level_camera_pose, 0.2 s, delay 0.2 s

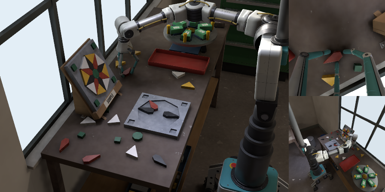R -113 1158 1713, 0 100 0, -100 0 -10, 50, tips 0 -32 199, 27 16 200, -27 16 200. Base. Camera 1974, -1 61 79, 100 1 0
R472789678500600500400500490050t500500500i500500500m500500500 B500500500

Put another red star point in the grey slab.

R472790678500600500400500490039t500505500i495497500m505497500
